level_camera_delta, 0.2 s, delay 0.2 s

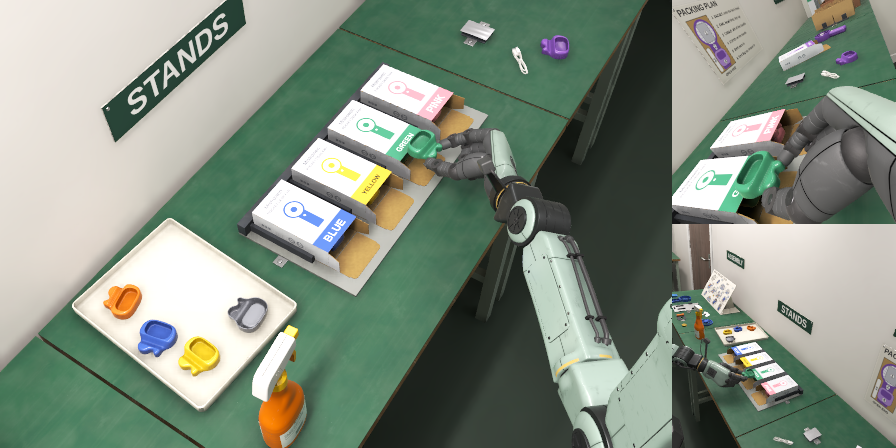R 150 947 848, -74 47 48, 54 0 84, 16, tips 20 31 149, 20 79 150, 8 53 76, -13 50 68. Base. Camera 1008, -2 80 60, 100 3 0

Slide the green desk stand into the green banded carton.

R512524493501500501485t501515496i502487497m500502499r499502499
